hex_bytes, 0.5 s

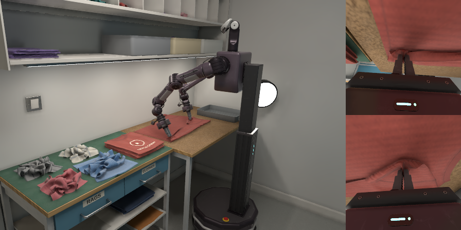R 183 679 2264, 29 94 -19, 55 -1 83, 3. L -3 685 1818, 48 82 -32, 55 0 83, 5. Base. Camera 1517, 1 28 96, 100 -3 0

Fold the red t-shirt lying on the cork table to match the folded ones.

81A8007ED8087F8803A2080A8077E0800800800A2A800800800
